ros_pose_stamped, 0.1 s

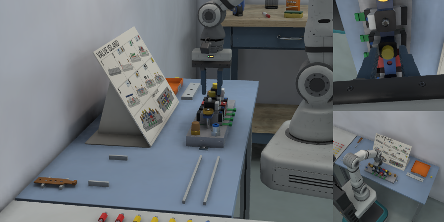R 358 35 119, 0 0 -100, 97 23 0, 33. Camera -178 1516 566, 40 -86 -31, -91 -41 -2
pose: {position: {x: 0.3583, y: 0.0347, z: 0.1188}, orientation: {x: 0.621, y: 0.784, z: -0.001, w: 0.001}}
gripper: {position: 0.0333}

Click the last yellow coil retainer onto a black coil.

pose: {position: {x: 0.3655, y: 0.0237, z: 0.1464}, orientation: {x: 0.619, y: 0.785, z: -0.001, w: 0.001}}
gripper: {position: 0.0353}
